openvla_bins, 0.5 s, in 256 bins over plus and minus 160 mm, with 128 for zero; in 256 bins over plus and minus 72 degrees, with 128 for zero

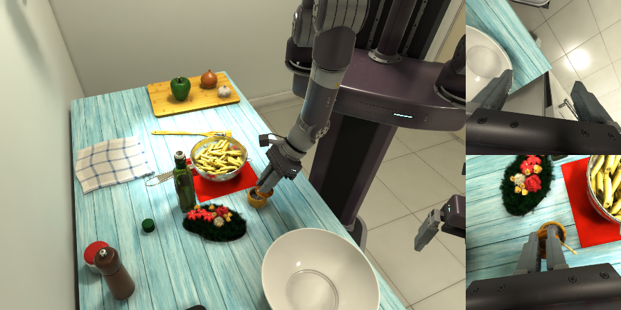R 87 85 878, -49 73 48, -31 -66 68, 14. L 401 179 578, 0 72 69, 92 28 -28, 94. Camera 757, 1 -72 -69

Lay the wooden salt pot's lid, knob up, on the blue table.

201 157 106 128 126 126 0 129 128 128 128 128 128 255
